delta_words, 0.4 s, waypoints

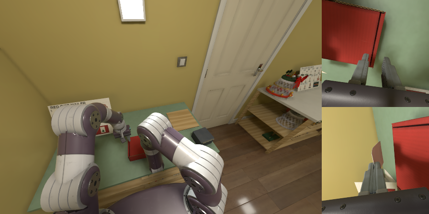R -75 615 413, -24 30 92, 7 95 -29, 0. L -233 642 400, 3 100 4, -97 4 -24, 30. Base. Camera 774, 0 66 75, 100 0 0

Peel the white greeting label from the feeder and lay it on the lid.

R left 18 down 6 near 24 tipaway 0 close 1 L right 0 B500500500
